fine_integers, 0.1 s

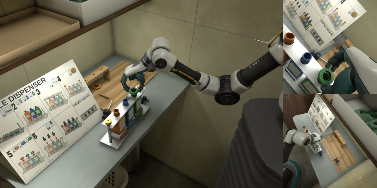R 530 -317 157, 1 3 -100, 100 -10 1, 35, tips 15 20 124, 23 71 125, 6 70 125, -10 43 56, -22 42 51. Base. Camera 431 510 808, 6 -77 -63, -100 -8 0
53048,-31692,15656,-23183,-20999,-502,3517,1488,2031,12410,2350,7081,12528,577,7016,12514,-989,4280,5565,-2183,4175,5070,0,0,0

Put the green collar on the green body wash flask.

53084,-31509,15592,-23194,-21008,-523,2027,1574,3169,12212,2267,6503,12413,560,6578,12381,-999,4301,5534,-2145,4176,5073,-12,-11,1
